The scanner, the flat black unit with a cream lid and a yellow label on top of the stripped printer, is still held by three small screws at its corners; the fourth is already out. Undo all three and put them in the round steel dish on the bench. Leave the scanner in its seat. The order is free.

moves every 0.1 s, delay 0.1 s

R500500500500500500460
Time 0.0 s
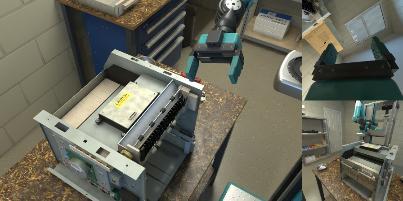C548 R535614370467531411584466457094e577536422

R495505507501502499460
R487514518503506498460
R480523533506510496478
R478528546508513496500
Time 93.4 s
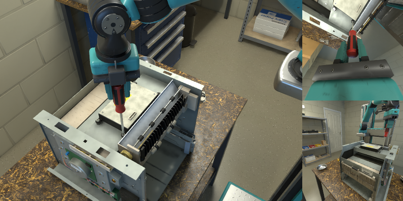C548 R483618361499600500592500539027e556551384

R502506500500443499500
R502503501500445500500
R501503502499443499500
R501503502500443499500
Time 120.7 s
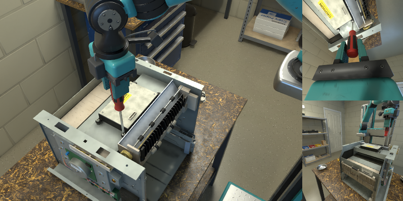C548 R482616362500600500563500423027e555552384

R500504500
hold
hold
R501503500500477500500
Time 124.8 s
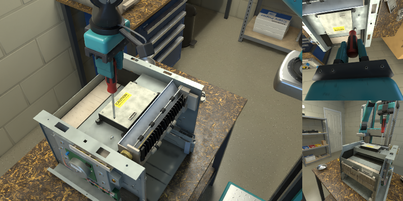C548 R477608375492600497440492420027e558548393

R487482541493543507500
R487486547492543507500
R487493552492542506500
R486499557491543506500
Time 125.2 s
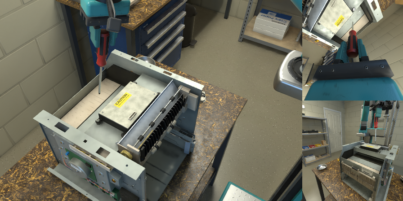C548 R471601393479598495407479470027e559546401

R487505563490544505500
R490509565490543505500
R493514567490543505500
R497517566490542504500
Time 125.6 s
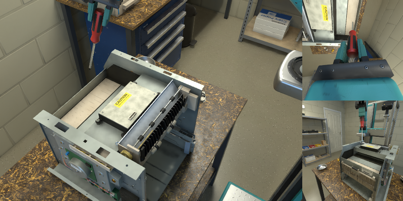C548 R466603418470595497409473532027e558548413

R501521567489543504500
R505523564488542504500
R509525559487541504500
R512526555487541503500
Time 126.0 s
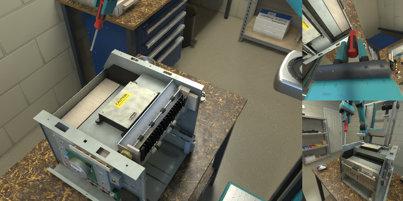C548 R466613446464593501447479582027e558551425

R516526548485542502500
R518526541484541502500
R520526534483542502500
R520526527483540502500
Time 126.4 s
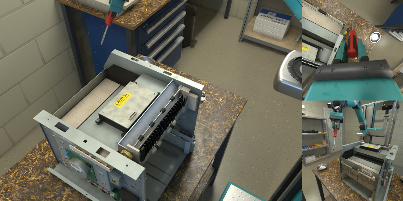C548 R473624465463593503504499600027e559554434

R520526522483540502500
R521527520482540501500
R522528517482540501500
R523531519481541501500
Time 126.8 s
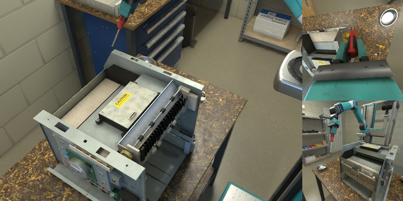C548 R481635474462593501557523579027e561555440

R524532519482541501500
R524532520482540501500
R527533521483541502500
R528535523483541502500
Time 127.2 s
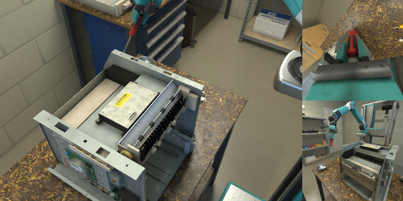C548 R491648483461592499589538526027e564559448

R529535523483541502500
R529534523483540503500
R531534523484541503500
R532534522484541504500
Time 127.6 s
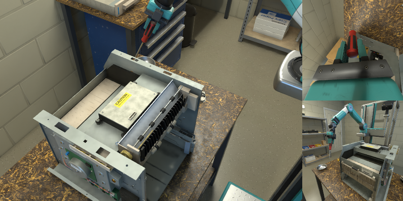C548 R503663493458591500584540464027e567565457

R533533520483541504500
R533530519483541505500
R533529517484540505500
R533528515484540505500
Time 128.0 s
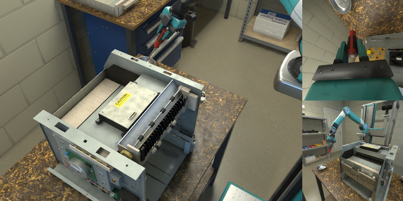C548 R516676501454589505545528415027e572571466

R532527513483540506500
R532525512483541507500
R533524512483541507500
R532524511484539507500
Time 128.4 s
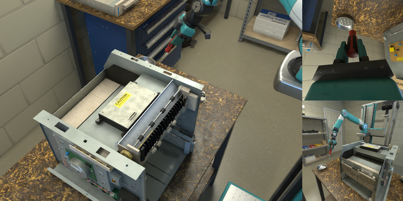C548 R529687507451586511488506401027e579577474

R525527508487531507500
R517528505491521505500
R509524502495511502500
R504517501
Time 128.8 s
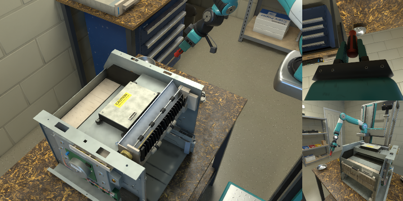C548 R539699510450585516451487414027e583586479

R500508500
hold
hold
R502501498500500500506
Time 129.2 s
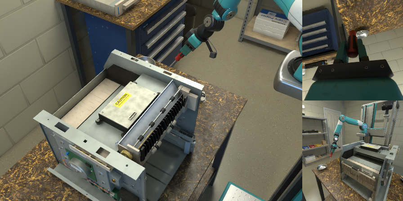C548 R539702510450585516450487414027e582588480

R503502497499500499500
R503502497
R502502498
R504504497499500498506
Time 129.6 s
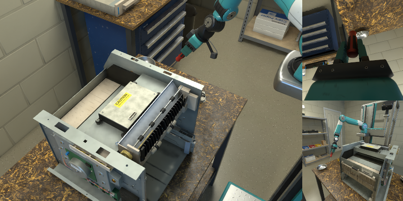C548 R540702509450585516450487414027e583588480

R507506495
R510509493499499497500
R511511492498499496500
R513513490497499496500
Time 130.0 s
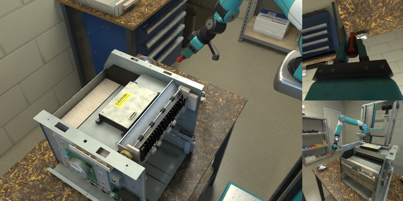C548 R543705507452586515450487414027e583589480

R513515489497500495500
R514518488497500495500
R514520488497499495500
R514521489497499495500
